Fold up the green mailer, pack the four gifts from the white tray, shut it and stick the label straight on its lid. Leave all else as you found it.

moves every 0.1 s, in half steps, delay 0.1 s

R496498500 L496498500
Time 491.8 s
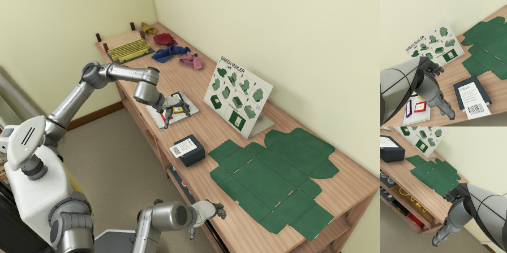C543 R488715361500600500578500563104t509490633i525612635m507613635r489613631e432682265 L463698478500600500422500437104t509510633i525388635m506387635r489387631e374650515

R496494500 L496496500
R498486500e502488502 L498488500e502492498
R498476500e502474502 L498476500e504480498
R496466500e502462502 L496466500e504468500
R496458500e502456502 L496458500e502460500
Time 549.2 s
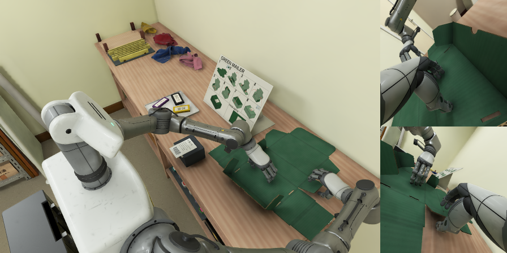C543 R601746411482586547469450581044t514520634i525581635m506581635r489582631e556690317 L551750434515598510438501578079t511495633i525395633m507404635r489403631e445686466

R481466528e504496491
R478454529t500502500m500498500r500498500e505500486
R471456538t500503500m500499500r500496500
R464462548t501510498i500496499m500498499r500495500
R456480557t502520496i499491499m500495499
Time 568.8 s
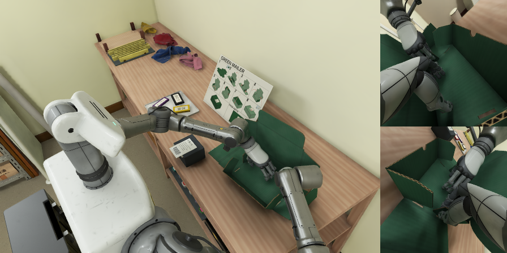C543 R574745407526596504451510586000t518546632i521560634m506560634r489560630e557693300 L549745436513599511437499578078t511496634i525401635m507402635r489401631e443684469

Rt501527486 L462408514490502497500
Rt501527486 L451412521476502492500t500501500
Rt501527486i501482491 L445418526469502491500
Rt500527486 L440428529466504492500
Rt500527487 L434442533467504490500
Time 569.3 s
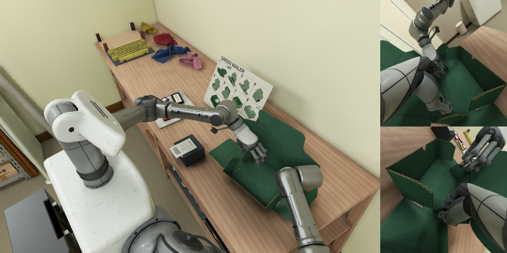C543 R574745407526596504451510586000t518546633i527559634m506559634r489560630e557692300 L537723441519598493439518577080t511497634i525401635m507401635r489400631e427676479

Rt500528486i495485493 L426462537470502493500
Rt501529485i494487494 L422486539474502495500e424498510
Rt501529485 L428502538477502497500
Rt501529485i496485493 L449508527484500498500
Rt501528486 L472506514492500501500
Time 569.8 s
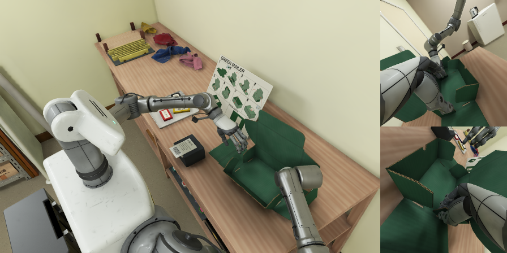C543 R573745407526596504451510586000t518545633i526559634m506559634r489560630e556692300 L520719449525593473441537572080t511497634i525401635m507401635r489400631e408676481

Rt501528486i496484493
Rt501528486 L497498500
Rt501528486
Rt501528486
Rt501528486i496484492 L500500497
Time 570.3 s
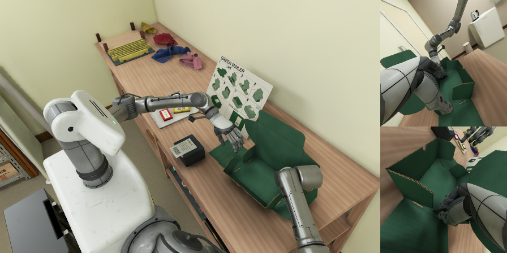C543 R573745407526596504451510586000t518545633i525559634m506559634r489560630e556692300 L518719450524593471441537572080t511497634i525401635m507401635r489400631e407676481

Rt501528486
Rt501528486
Rt500528486 L499498494
Rt500528486i498483492
Rt500528486
Rt500528486 L498498499
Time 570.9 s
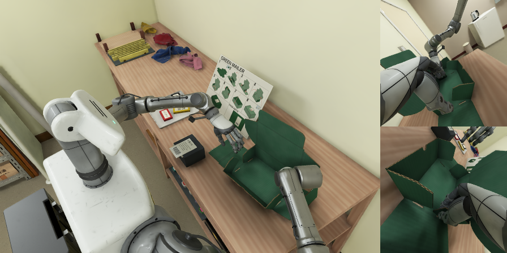C543 R574745407526596504451510586000t518545633i526558634m506559634r489560630e556692300 L518719449524593471441537572080t511497634i525401635m507401635r489400631e407676481

Rt500528485i496484492
Rt500528486 Lt500497501i500497500m500499500
Rt500528486 Lt503479503i500487498m500489501r500496500
Rt500528486i498483492 Lt509447498i502463486m499467497r498482498
Rt500528486 Lt514422483i503456477m499452488r496465491
Rt500528486 Lt517416462i503463476m498449477r493452477
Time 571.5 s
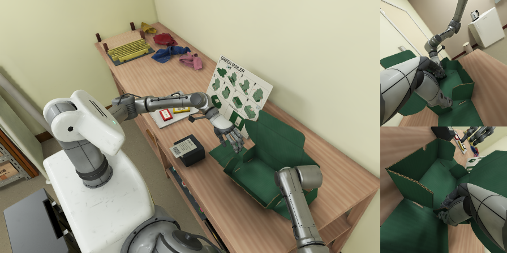C543 R573745407526596504451510586000t518545633i525559634m506559634r489560630e556692300 L518719450524593471441537572071t516465636i526376629m506379635r488389631e407676481

Rt500528486 Lt512445467i502479483m499470483r494463478
Rt500528486i495484493 Lt506474479i501490491m499487490
Rt500528486 Li500495495m500493493r499493493
Rt500528486i496484492 Lt501497498
Rt500528486i498483491
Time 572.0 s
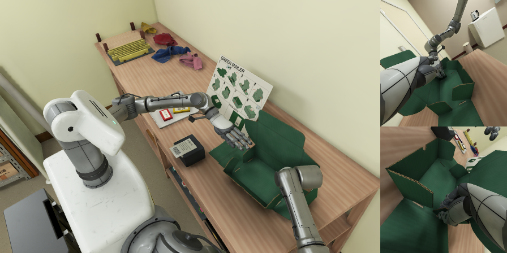C543 R573745407526596504451510586000t518545633i523559634m506559634r489560630e556692300 L518719449524593471441537572040t530397602i529346606m505337613r481345607e407676481

Rt500528486
Rt500528486i496483492 L496516499
Rt500528486 L488550503
Rt500528486 L481576508
Rt500528486 L480582510
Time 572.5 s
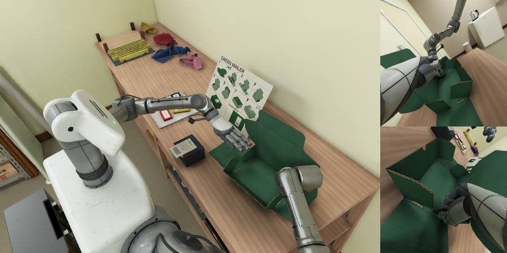C543 R573745407526596504451510586000t518545633i523559634m506559634r489560630e556692300 L517726450523593471441537572039t531395601i529345605m505334610r481344606e406680479

Rt499528486 L481576508
Rt499528486 L486568505e499528484
Rt499528486 L490558503e505524486
Rt499528486 L494550501500500500500e508522486
Rt499528486 L503536502
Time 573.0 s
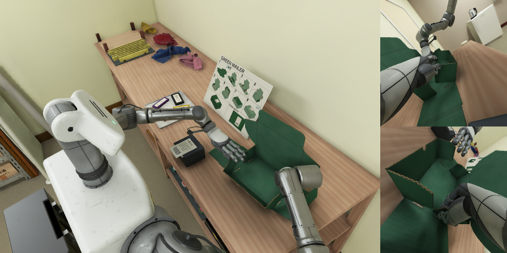C543 R573745407526596504451510586000t518545633i523559634m506559634r489560630e556692300 L513744452524593471441538572039t531395601i529345605m505334610r481344606e405688475

Rt499528486 L513522510
Rt499528486r500500501 L521512516
Rt499528486 L522512517
Rt498528486 L522512514
Rt498528486r500496499 L520514513
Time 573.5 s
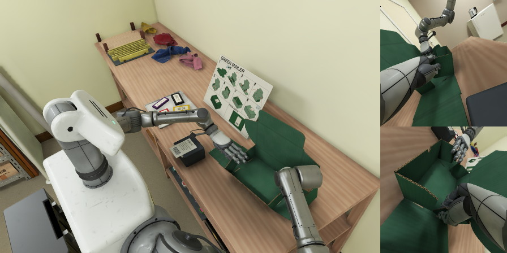C543 R573745407526596504451510586000t518545633i523559634m506559634r489560631e556692300 L517749456524592470441538571040t531395601i528343603m505334610r481344606e412690473

Rt498528486 L521514511502500501500i501502502
Rt498528486 L520516507498500506500
Rt498528486 L518518503497500508500i502503503
Rt498528486r500497499 L517518498497500508500i502503503
Rt498528486 L511520496i501503503
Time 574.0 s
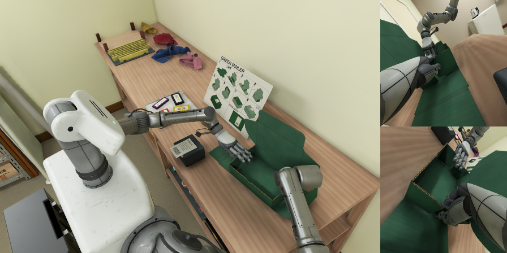C543 R573745407526596504451510586000t518545633i522559634m506559634r489559631e556692300 L522753458521592467440539570040t531395601i528344603m505334610r482343605e420692471

Rt498528486 L508526496i501503504r498501501
Rt497528486r500496499 L504526498502500504500r496503503
Rt497528486 L501522496t500501501r496504505
Rt497528486 Li504504505r495504505
Rt497528486r500496498 Li505505506r494503505
